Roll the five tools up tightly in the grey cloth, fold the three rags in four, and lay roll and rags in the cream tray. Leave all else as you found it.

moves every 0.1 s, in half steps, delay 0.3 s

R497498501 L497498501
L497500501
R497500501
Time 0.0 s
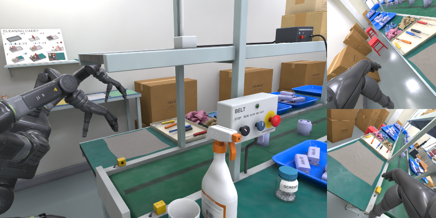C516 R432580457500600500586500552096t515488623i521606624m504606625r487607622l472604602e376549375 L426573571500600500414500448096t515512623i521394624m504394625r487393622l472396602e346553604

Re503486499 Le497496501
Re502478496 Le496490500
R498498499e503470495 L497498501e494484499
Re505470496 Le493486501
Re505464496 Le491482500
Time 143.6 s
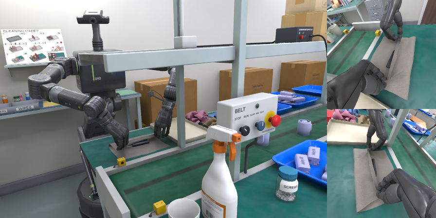C516 R444610488485593532597520488000t515537625i522551625m504550626r487547622l472549609e358540501 L487610512480594528526477594000t515461624i521447626m504449625r487453621l473451609e514532593

hold
hold
hold
R499498502
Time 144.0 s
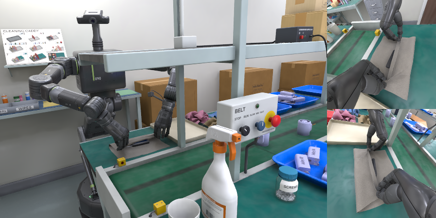C516 R444610488485593532597520488000t515537625i522551625m504550626r487547622l472549609e358540501 L487610512480594529526477594000t515461624i521447626m504449625r487453621l473451609e514532593

hold
hold
hold
hold
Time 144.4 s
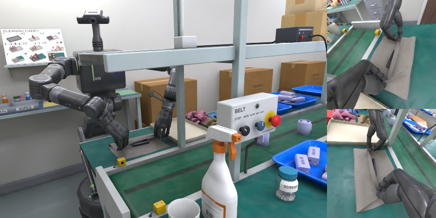C516 R444610488485593532597520488000t515537625i522551625m504550626r487547622l472549609e358540501 L487610512480594529526477594000t515461624i521447626m504449625r487453621l473451609e514532593

hold
Ri499499500m500500499r500501500l500501500 Lt500500499i500501499m500499500r500499501l499499500
R500498500t500497500i500506501m500507500r499508501l498507501 L502498501t500505500i500495500m500494500r499492501l498492501
Rt500491500i500513501m500515501r500513501l499515501 Lt500510500i500488500m500487500r499482502l499486501
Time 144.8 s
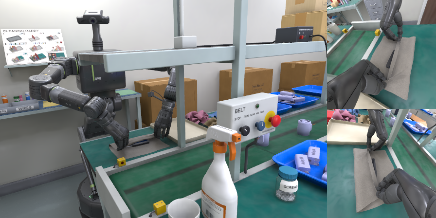C516 R444610488485593532597520488000t515537625i522551625m504550626r487547622l472549609e358540501 L487610512480594529526477594000t515461624i521447626m504449625r487453621l473451609e514532593

Rt500489500i500517501m500515500r500515500l501519500 Lt500512501i500486500m500487500r499479501l500484500
Ri500511500m500511500r501510499l502512499 Lt500508500m500490500r501487500
Ri500505499m500505499r500509499l501507499 Lt500504500r501495498l501493499
Lr501500499l501495500
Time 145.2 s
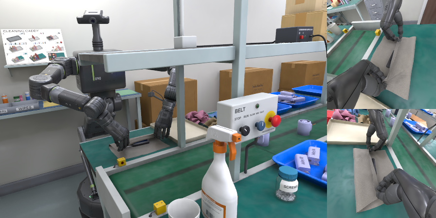C516 R444610488485594532597520488012t515532625i521559626m504560626r487557623l470560610e358541501 L487610512480594529526477594012t515468624i521440626m504440625r486441623l471441610e514532593

Rl500501500
Rr500501500
hold
hold
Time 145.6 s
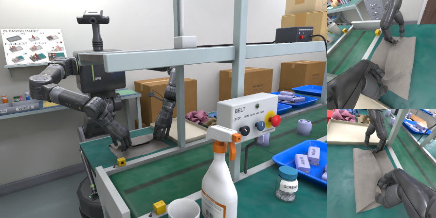C516 R444610488485593532597520488025t515526625i521567625m504567625r487567621l472570609e358541501 L487610512480594529526477594025t515473624i521433625m504433625r487432622l472431609e514532593

R500498500 L500498500
hold
R500498500 L500498500
R500498500 L500496500
R501496498 L500496500
L501498498
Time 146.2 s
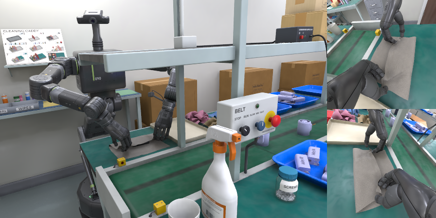C516 R444610487485594532597520488026t515526625i521567625m504567625r487568621l472569609e358541501 L487610512480594529526477594026t515474624i521432625m504433625r487432622l473430610e514532593

hold
R500498500 L500498500
hold
hold
